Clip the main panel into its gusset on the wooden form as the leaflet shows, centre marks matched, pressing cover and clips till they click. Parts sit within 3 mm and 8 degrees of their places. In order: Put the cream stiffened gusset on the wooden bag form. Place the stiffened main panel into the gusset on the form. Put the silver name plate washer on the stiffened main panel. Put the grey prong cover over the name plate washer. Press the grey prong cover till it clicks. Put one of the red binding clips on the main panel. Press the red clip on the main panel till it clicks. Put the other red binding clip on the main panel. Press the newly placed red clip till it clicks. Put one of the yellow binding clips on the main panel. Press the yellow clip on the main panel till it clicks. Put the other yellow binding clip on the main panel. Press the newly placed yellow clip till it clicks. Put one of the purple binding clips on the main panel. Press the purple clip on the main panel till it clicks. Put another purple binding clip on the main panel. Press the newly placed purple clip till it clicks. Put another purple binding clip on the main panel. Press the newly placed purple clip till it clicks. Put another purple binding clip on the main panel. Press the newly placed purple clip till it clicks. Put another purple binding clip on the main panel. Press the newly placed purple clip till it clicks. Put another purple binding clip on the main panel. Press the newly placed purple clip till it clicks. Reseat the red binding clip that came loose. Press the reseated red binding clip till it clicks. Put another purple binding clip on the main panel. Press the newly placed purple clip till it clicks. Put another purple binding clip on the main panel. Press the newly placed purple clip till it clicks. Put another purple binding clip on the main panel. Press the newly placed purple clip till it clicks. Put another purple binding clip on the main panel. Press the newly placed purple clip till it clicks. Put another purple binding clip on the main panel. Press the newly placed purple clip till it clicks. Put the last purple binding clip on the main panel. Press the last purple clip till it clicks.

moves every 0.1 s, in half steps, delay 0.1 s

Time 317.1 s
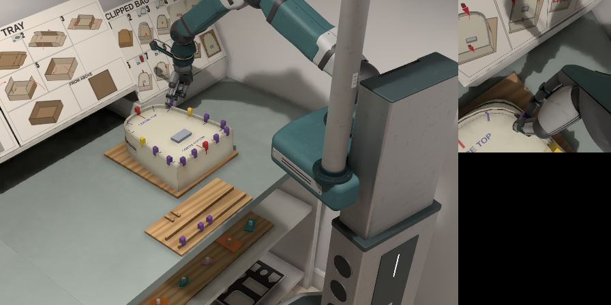C537 R459768670470580449536559572007t521518625i520540612m506540564e521656627

hold
hold
hold
Rt504490500i500497499
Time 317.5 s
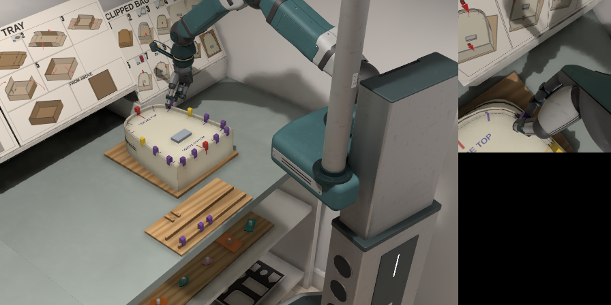C537 R459768670470580449536559572007t521518625i520540612m506540564e520656627

hold
Rt504490499i500497499
Rt500491499i500499500
Rt497496499i500501500
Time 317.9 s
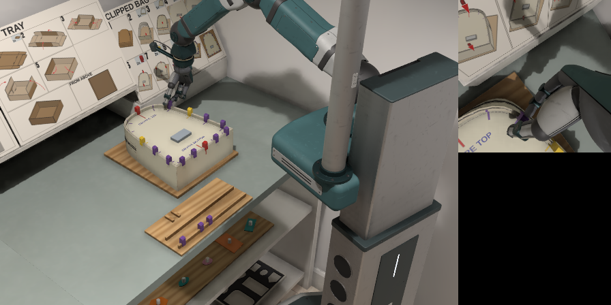C537 R459768670470580449536559572016t525508625i520536611m506540564e520656627

Rt497499500
Rt497502500
hold
Rt499502500
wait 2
R502488502t500502500
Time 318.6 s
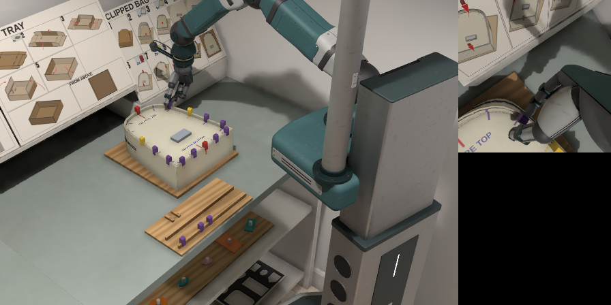C537 R459768670470580449536559572017t521507625i520538611m506540564e520656627

R500476502
R493466493500498500500
R483464480498496498500
R467474462497492496500
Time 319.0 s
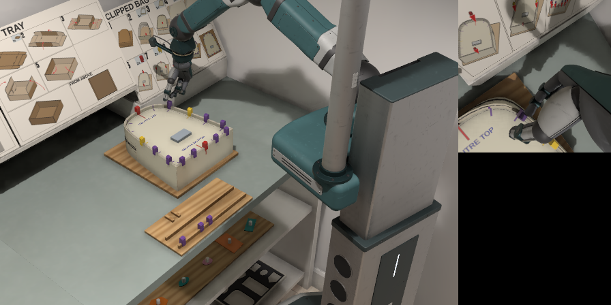C537 R459764670470580449536559572016t521508625i520538611m506540564e521654626

R455490449497488496500
R462504457497490496500
R474510471498494498500
R490514487
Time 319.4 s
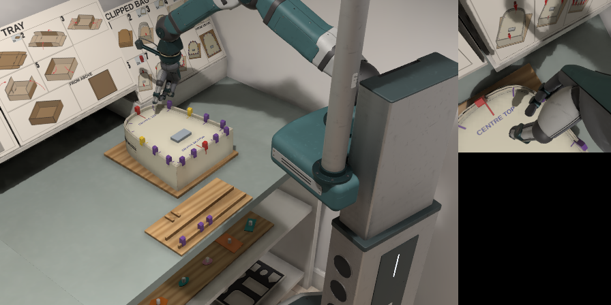C537 R451762661476580445532560573015t521508625i520538611m506540564e517654622

R497518496
R502518500500500500500
R500516500
R502514500
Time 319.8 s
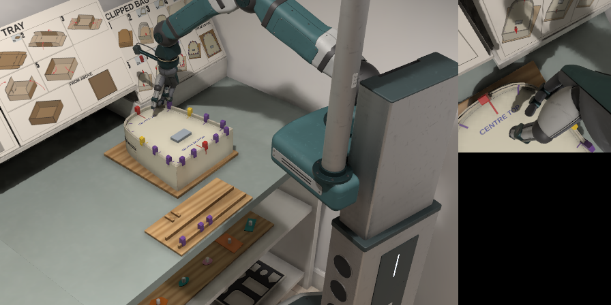C537 R450765660476580445532560573015t521508625i520538611m506540563e516656622

R502518498m499502502
R502522498m499503504
R501524496m499504506
R499524496
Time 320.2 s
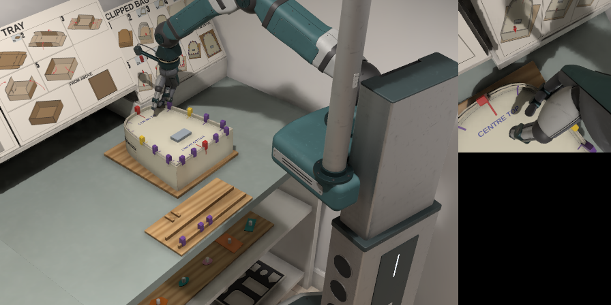C537 R450765660476580445531560574015t521508625i520538611m505539561e516657622

R499524496m500504507
Rm501504507
Rm502504507
Rt500499500m501500503
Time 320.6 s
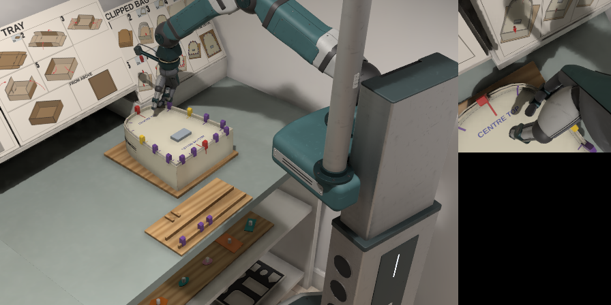C537 R450765660475580445531560574015t521508625i520538611m505539561e516657622

R501520496
R501514496
R501506494m499501502
R501500494m499502501
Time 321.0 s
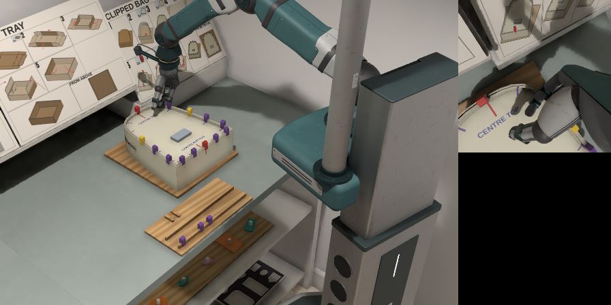C537 R450766660476580445531560574015t521508625i520538611m506538561e516657622

R501494496m499502501
R501486496m499502501
R506474483500494500500m500502502
R513466464500486500500
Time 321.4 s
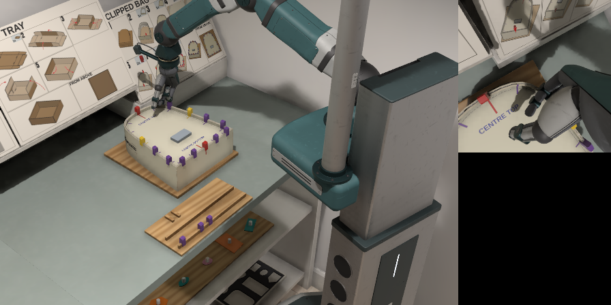C537 R450764659476580445531560573016t521508625i520538611m505540562e516656621

R527470430502474502500m501500501
R536478403502464502500
R542484388502460502500
R543488383502458502500
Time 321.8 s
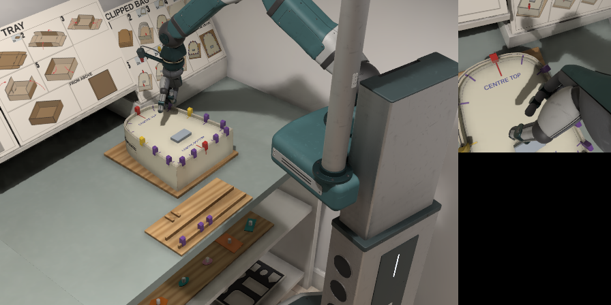C537 R456758643487580442515560579016t521508625i520538611m506541564e519644614

R545492381502458502500
R545494379502456502500
R542498377502456502500
R542502377502456502500
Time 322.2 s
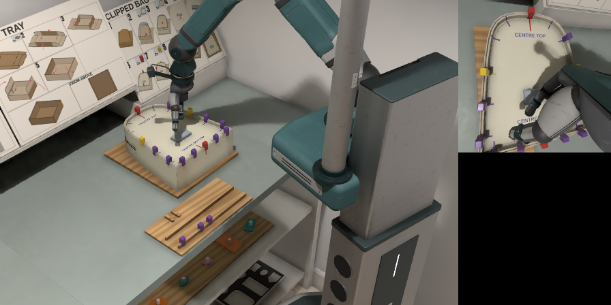C537 R466756618503581442489558581016t521508625i520538611m506540564e524632602

R542510377502456502500
R541522380502456502500
R539538382502456502500
R537550384502456502500
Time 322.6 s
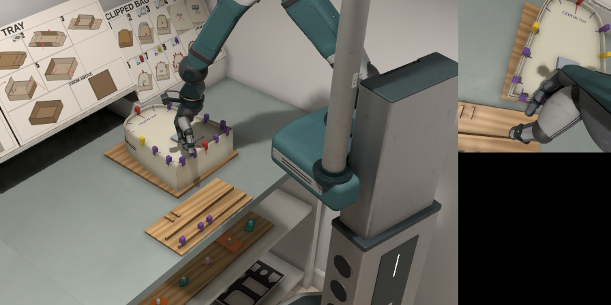C537 R475760593519582447463556574016t521508625i520538611m506540564e527627590

R536564388502458502500
R532572393501458504500
R530574403501462504500
R526568418501468504500
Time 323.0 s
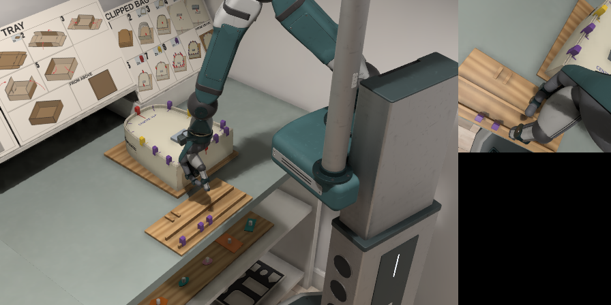C537 R482771574531583455443555561016t521508625i520538611m506540564e520631580

R517554445500480502500
R509540473500490500500
R501522492
hold
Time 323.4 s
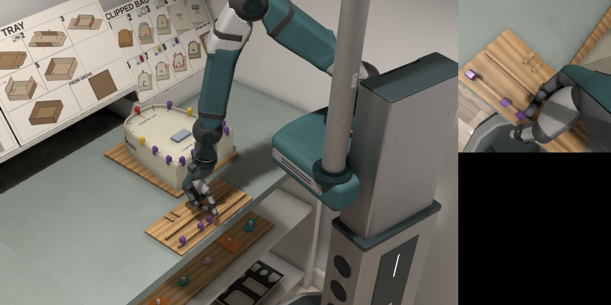C537 R486783562538584461433554551016t521508625i520538611m506540564e512638572

hold
hold
R500510498
R502522498500502502500
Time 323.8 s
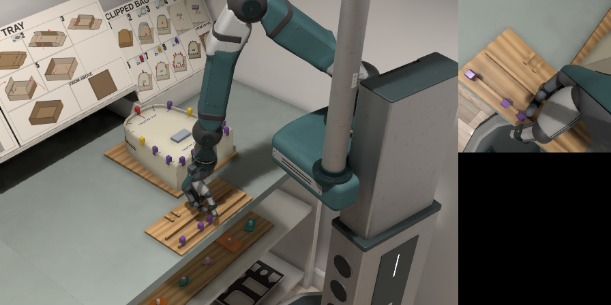C537 R486783562538584461433554551016t521508625i520538611m506540564e512639572

R502528498
R500526500
R500516500
R500506500
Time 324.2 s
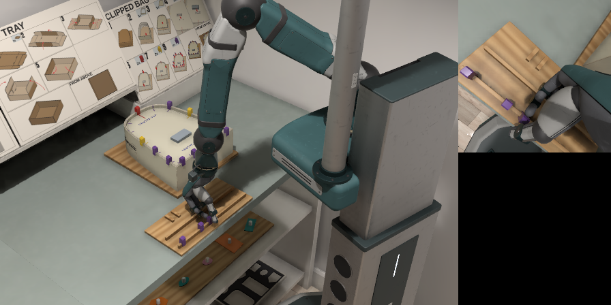C537 R486789561537584460433554552016t521508625i520538611m506540564e509643571

hold
hold
Rt499509500m499500501
Rm499499501
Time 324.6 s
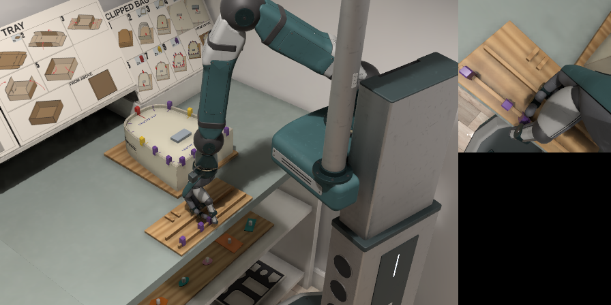C537 R486789561537584460433553552016t521508625i520538611m506540564e508644571

R500500500t500509500
Rt500507500
Rt500507500
Rt501506500m501501500
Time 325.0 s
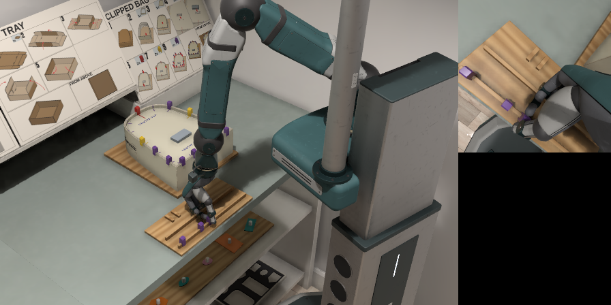C537 R486789562537584460433553552009t520515625i520538612m505539565e508644571

Rt502505500i500499500
hold
Ri500498499m500500499
hold
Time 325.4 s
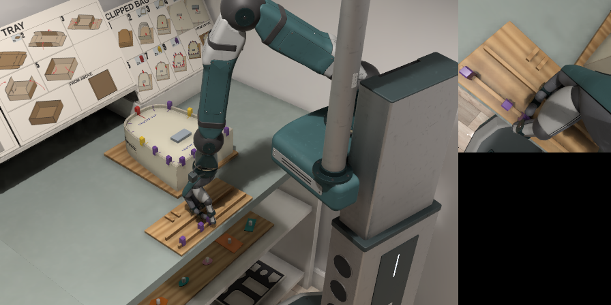C537 R486789561537584460433553552009t521515625i520539612m506540564e508644571

hold
R500492500
R500482500
R498470502500498500500
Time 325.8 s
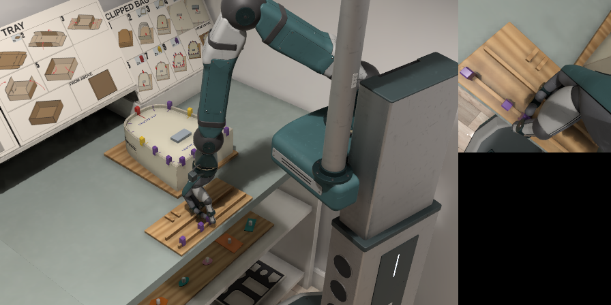C537 R486789561537584460433553552009t521516625i520539613m506540564e509643571

R493458509500496500500
R473450528502484500500t499503500i500499499
R450446549504472499500t498503500i500498498
R432440565506462499500t499504500
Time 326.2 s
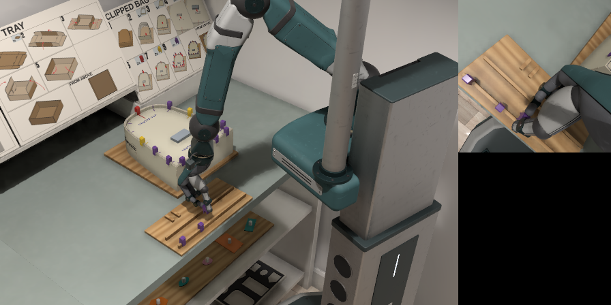C537 R484781564538585463430553549008t521517625i520539613m506540564e513637573

R425434572506456499500i500496497
R421432577506454497500t502504500i500496497
R422434579506454497500
R420442581506454497500
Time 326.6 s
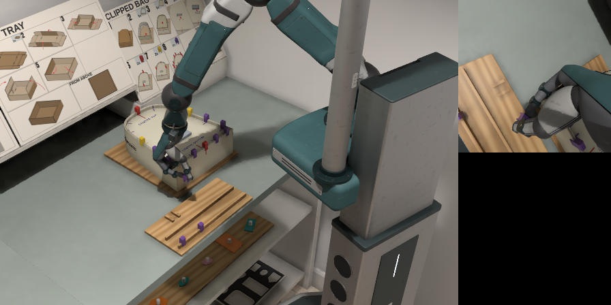C537 R467766581549585482418552526007t521517626i520538612m506540564e517634581

R420452581506454499500
R416464584506452499500
R417478588506452499500
R415496590506452497500
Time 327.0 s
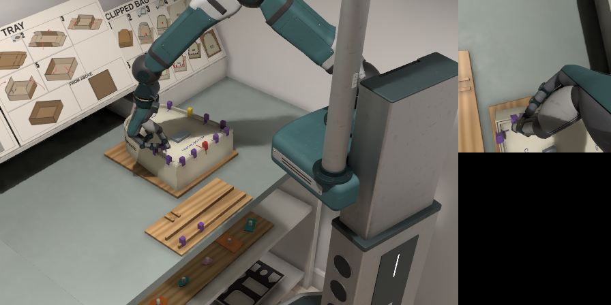C537 R453757597552585500415552503007t522517626i520538611m506540564e514637588

R417510590506454497500
R417518588506454499500
R420522585504454499500
R428524580504458499500
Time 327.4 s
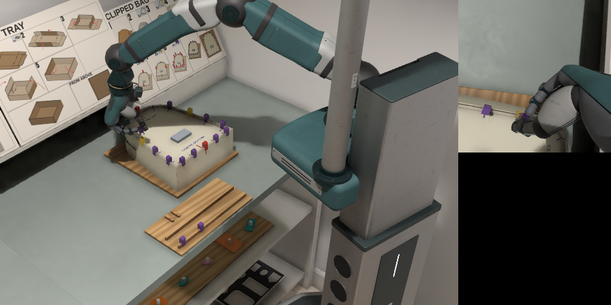C537 R435758616551584521420554476007t522517626i520538611m506540564e505653595

R438524569504464501500
R459526544502478502500
R481526521502490502500
R495518507
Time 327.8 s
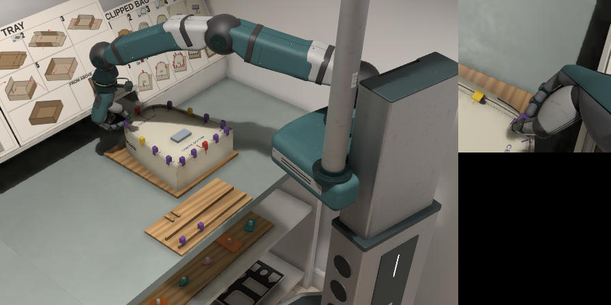C537 R422764631545583535429556458007t522517626i520538611m506540564e498674601

R498506502
hold
hold
R500500500500502500500
R502500500500506500500
